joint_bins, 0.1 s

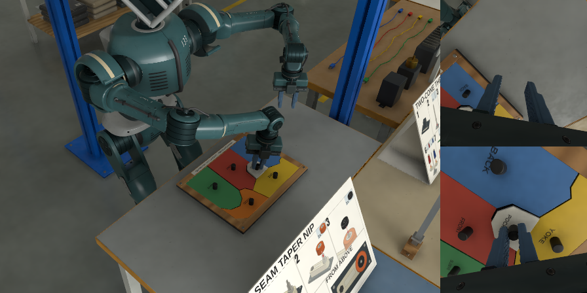R joints 90 -5 -108 70 -79 78 -61, 437 72 37, -10 -7 -99, 72 69 -12, 14. L joints 80 68 -76 120 89 -96 0, 385 292 142, 0 0 -100, 77 64 0, 36. Torso joints 381. Base. Camera 975 -751 1072, -47 54 -70, 75 66 2

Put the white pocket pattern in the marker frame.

129 131 127 136 123 122 133 0 128 128 128 128 128 128 128 83 128 128 128 128
